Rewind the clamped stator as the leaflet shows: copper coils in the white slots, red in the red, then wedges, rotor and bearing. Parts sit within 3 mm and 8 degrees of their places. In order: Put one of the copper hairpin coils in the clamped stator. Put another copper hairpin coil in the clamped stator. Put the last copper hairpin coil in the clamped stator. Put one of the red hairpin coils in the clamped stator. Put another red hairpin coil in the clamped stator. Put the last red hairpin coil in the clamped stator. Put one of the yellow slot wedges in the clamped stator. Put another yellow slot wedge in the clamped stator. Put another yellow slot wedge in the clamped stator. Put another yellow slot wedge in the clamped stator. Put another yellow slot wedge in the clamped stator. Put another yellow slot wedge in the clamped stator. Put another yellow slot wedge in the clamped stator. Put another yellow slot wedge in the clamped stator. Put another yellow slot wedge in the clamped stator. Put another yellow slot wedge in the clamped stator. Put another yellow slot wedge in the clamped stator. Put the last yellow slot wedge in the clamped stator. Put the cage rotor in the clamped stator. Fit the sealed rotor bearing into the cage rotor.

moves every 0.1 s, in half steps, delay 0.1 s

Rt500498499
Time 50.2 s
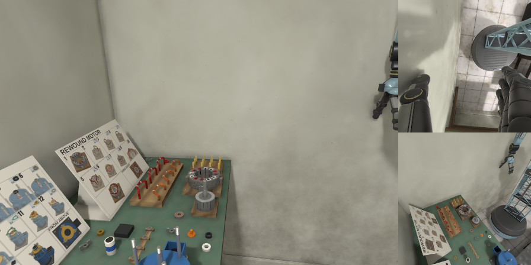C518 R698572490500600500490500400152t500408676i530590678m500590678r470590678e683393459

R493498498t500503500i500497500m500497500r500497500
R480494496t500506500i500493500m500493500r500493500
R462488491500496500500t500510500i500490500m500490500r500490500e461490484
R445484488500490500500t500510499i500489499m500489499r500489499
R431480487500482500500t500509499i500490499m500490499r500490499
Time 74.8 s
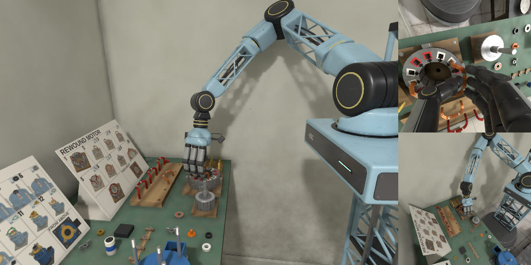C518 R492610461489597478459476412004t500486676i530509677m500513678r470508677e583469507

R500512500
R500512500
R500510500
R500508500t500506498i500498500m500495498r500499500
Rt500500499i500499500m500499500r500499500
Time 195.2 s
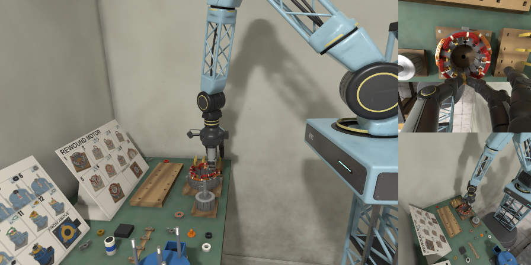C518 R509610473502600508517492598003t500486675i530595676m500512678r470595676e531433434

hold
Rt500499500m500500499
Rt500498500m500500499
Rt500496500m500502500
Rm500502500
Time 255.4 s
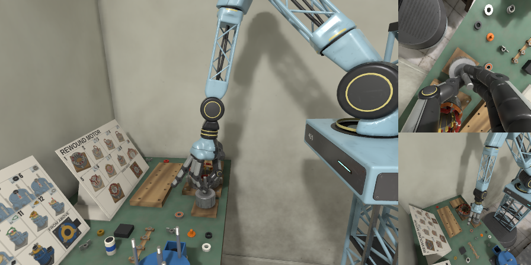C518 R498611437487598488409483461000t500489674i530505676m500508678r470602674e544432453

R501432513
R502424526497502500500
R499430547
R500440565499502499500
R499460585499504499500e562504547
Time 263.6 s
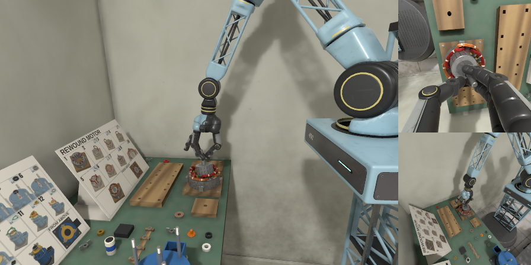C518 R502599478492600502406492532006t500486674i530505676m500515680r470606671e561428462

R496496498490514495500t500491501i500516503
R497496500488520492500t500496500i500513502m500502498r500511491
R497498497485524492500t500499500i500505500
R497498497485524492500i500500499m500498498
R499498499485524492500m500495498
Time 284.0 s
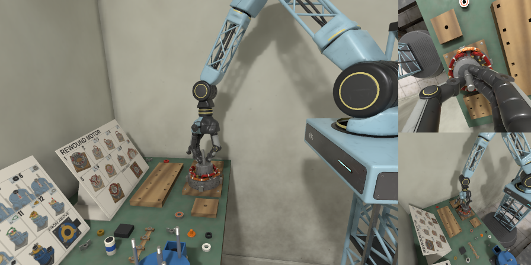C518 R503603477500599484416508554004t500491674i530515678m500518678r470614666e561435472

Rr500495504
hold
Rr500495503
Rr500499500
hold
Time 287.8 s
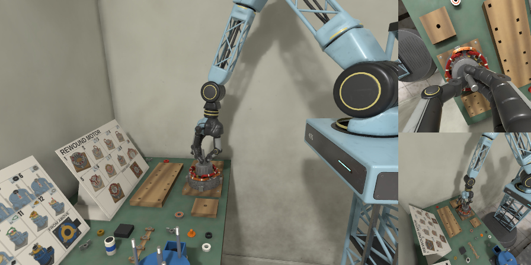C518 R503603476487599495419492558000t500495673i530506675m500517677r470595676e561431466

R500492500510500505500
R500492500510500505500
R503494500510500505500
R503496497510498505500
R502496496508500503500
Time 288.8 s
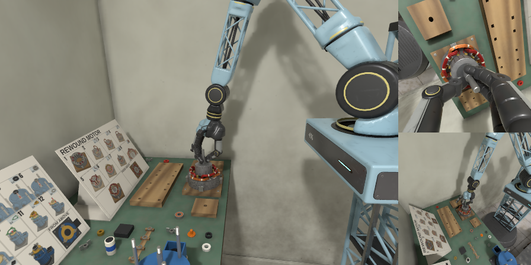C518 R503603477482598507419482556000t500496673i530506675m500516678r470595676e553427455

hold
R500496497504500502500
R500498497508500500500
R500496497511500500500
R500496497513500502500i500494498m500479490
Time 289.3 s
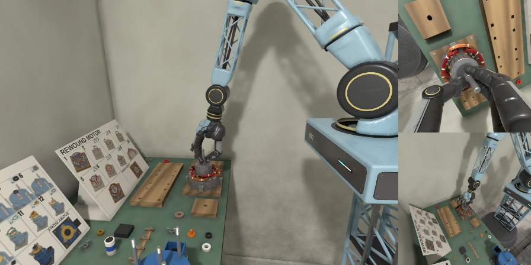C518 R503603477482598510420480556000t500496673i530506675m500516678r470595676e551427451

R501496499514498503500
R501496499511500500500
R501496499508500500500
hold
hold
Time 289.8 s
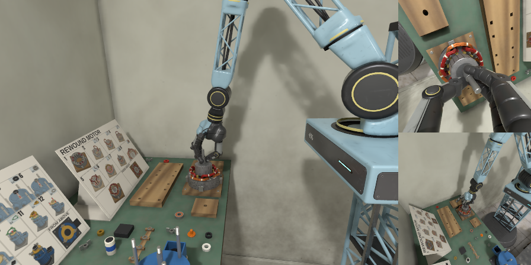C518 R503603476481597518420474554000t500496673i530506675m500516678r470595676e543426439

Ri500495499m500479490
hold
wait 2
R500498500503500500500
R500498500506500500500
R500498500508500500500t500516491i500496499m500478490
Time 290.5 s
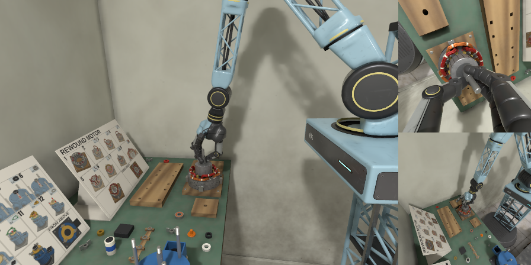C518 R503603476481596518420474553000t500496673i530506675m500516678r470595676e542426438

R501498499510500502500
R501498499510500502500
R500498500508500500500
R500498500i500497500m500478489
hold
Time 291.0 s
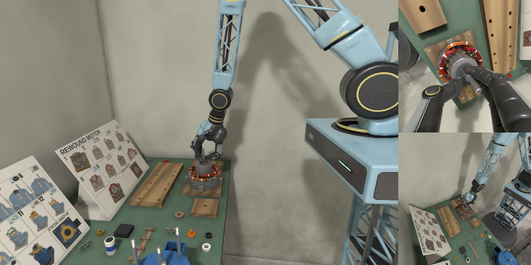C518 R503602476479595523420470552000t500496673i530505675m500516678r470595676e537427431

hold
hold
R501498501506500500500
hold
hold
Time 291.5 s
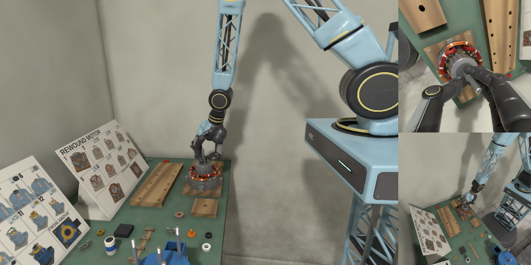C518 R503603477479595525420469551000t500496673i530506676m500515678r470595676e535428428

R499492499506500503500t500517491i500496499m500477489
R500490497507500505500e487500465
Re490500468
R501492499503500503500
hold
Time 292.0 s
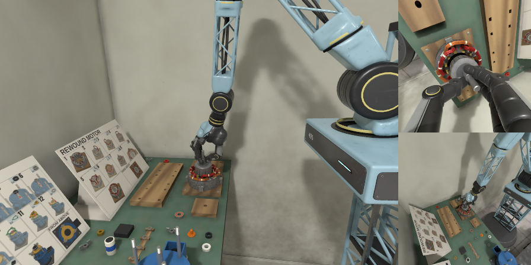C518 R503603476478593528420466550000t500496673i530505677m500515678r470595676e531429422

R501492499501500501500
hold
hold
hold
R501494499
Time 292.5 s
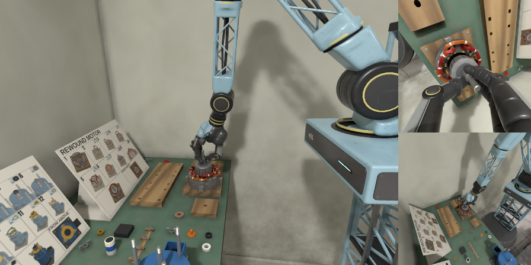C518 R503603476478593529420466550000t500496673i530505677m500515678r470595676e531429421

R503498497501500501500
R503502497503500500500
R503504497504500502500
R501504499504500502500
R501504499
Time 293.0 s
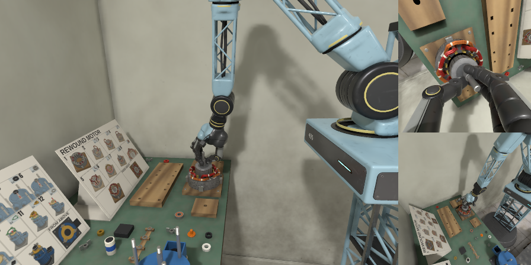C518 R503605476478593531420465549000t500496673i530505677m500515678r470595676e528431419

R501506499
R503508500
R501512501
R500500500
R500498503
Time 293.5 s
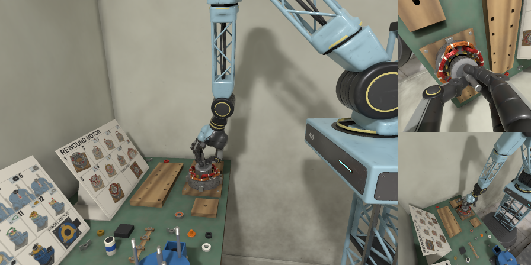C518 R503606475477592531420464549000t500497673i530506677m500515678r470595676e526432418

R501500504i500489493m500481492
hold
hold
hold
R501500501
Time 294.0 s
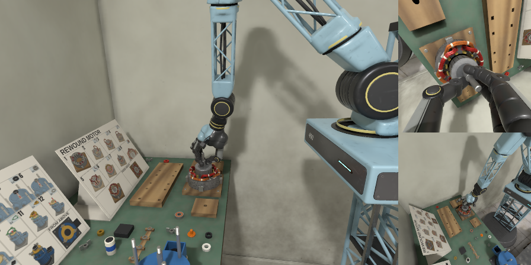C518 R503606476478592531420464549000t500497673i530505676m500515678r470595676e526432418

hold
R501496501
R501494501
R501494501t500514493i500491496m500483493r500499500
R501492499t500510495i500494498m500486495r500499501
R501490499t500512494i500493497m500485494
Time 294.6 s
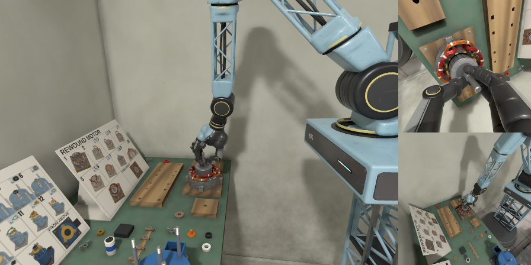C518 R503605476478592531420465549000t500496673i530505675m500516678r470594676e526432418

Rt500514492i500491496m500483493
Rt500517490i500490494m500481491
Rm500481492r500500499
hold
hold
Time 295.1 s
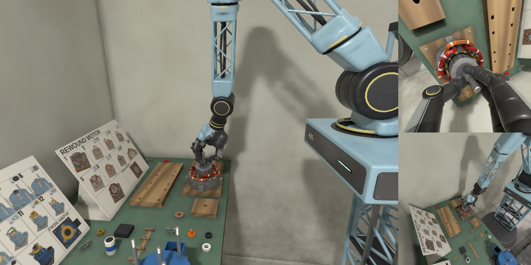C518 R503605476478592531420465549000t500496674i530504675m500515678r470594677e527432418

hold
R501490499
R501488499
R501488499
R501488499
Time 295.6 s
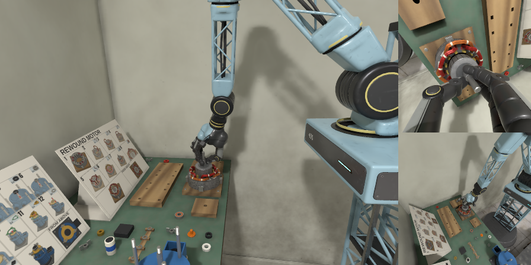C518 R503604476478592531420465549000t500496674i530504675m500515679r470594676e527431418

R501488499
R501488499
hold
hold
hold
R500492500499500501500
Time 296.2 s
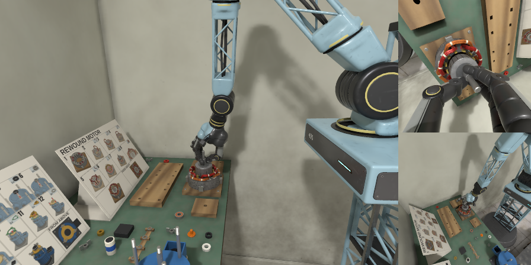C518 R503604476478592531420465549000t500496674i530504675m500515679r470594676e528430418

R500492500496500501500
R501492501493500501500
R501492501490500501500
R501494501490500501500
R501494501490500501500
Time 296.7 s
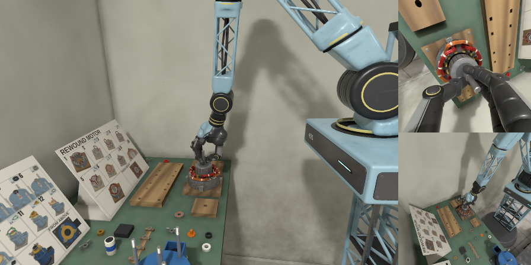C518 R503604477479594527420468551000t500496674i530504675m500515679r470594676e532429424

R501492501491500502500
R501490501494500503500
hold
hold
hold
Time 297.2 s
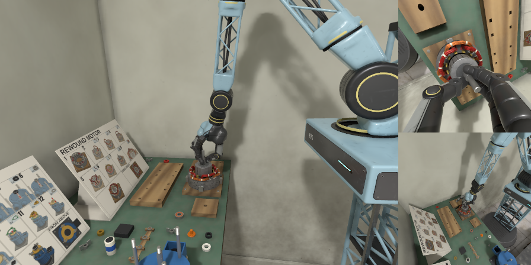C518 R503604477478595522420470552000t500496674i530504675m500515679r470594676e537428432

hold
R501494499
R500498497
R501502499
R501504499
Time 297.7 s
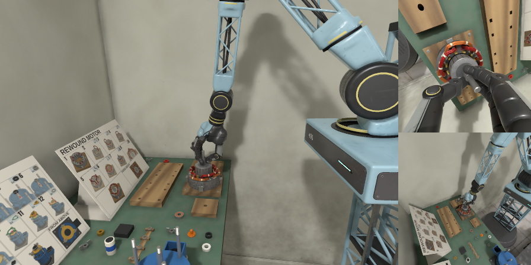C518 R503604477478595522420470552000t500496674i530504675m500515679r470594676e536428432

R501504499
R501504499
R501504499
R501504499
R501502499
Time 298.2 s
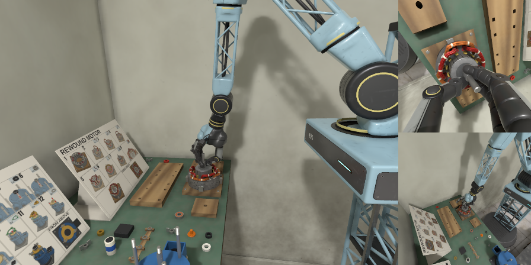C518 R503608477478595522420470552000t500496674i530504675m500515679r470594676e533431433

hold
R501494499
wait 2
R501494499
R503498497
R503502497
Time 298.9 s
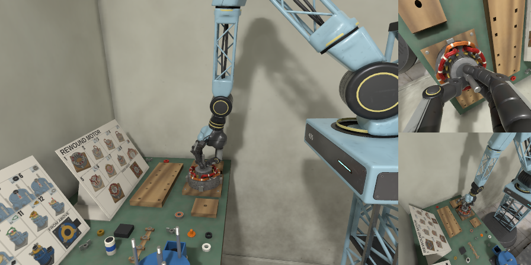C518 R503609477478595522420470552000t500496674i530504675m500515679r470594676e532432433

R501504499
R501504499
R501504499
R501504499
R501504499
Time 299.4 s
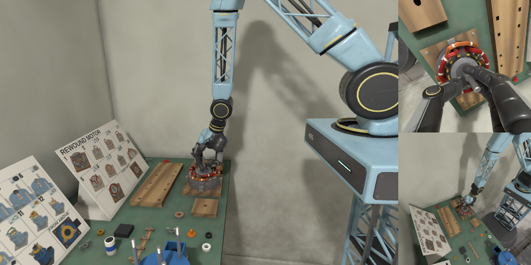C518 R503612477478595522420470552000t500496674i530504675m500515679r470594676e529435434

R501504499
R501504499
R501504499
R501504499
R501502499
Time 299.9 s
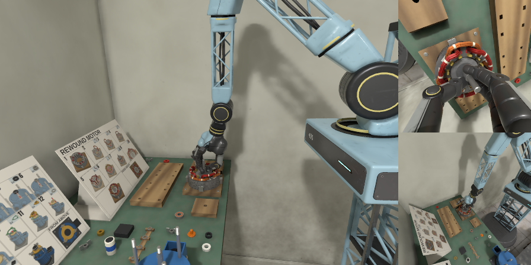C518 R503615477478595522420470552000t500496673i530504675m500515679r470594676e526437435

Rt500513493i500493497m500484493r500500501
Rt500510495i500495498m500487494
hold
hold
Rt500509496i500496498m500487495r500502499
Rt500499499i500503500m500493497r500512494
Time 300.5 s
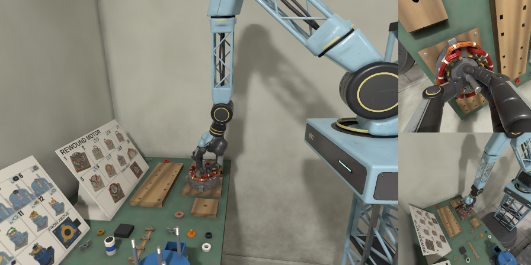C518 R503615477478595522420469552000t500496673i530505675m500516678r470594677e526437435

Rt500487502i500512502m500501499r500520489
Rt500483502i500516503m500505500r500526483
Rt500480502i500517503r500520486
Rt500480503i500517504m500503500r500511491
Rt500481503i500507501m500502499r500505495
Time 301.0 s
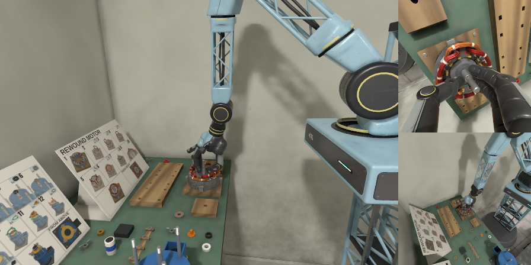C518 R502614477478595522420469552012t500485673i530521678m500521679r470623659e527437435

Rt500481503i500501500m500501499r500502498
Rt500481504i500498500r500505496
Rt500481504m500499500r500503497
Rt500481504i500498500r500504497
Rt500481504r500501499
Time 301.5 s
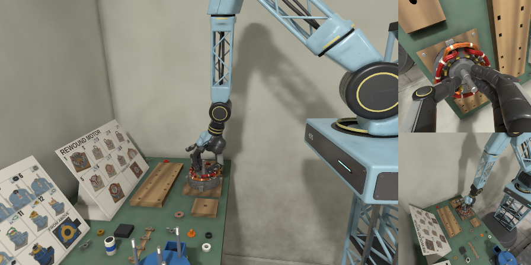C518 R502614477478595522420470552017t500481674i530522678m500521678r470624658e527436435

Rt500480505
R512504495t500480505
R512492495t500480505r500502498
R513474496t500480504
R510450499499500499500
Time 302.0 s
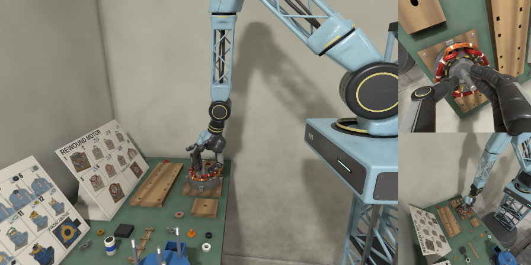C518 R502611477478595522420470552026t500471677i530521678m500521678r470622659e530434435

R506440500494498497500t500488502
R501450501492498494500t500499501
R500464503490500493500t500512498
R497470503488500492500t500515497
R497470503488500492500t500513497
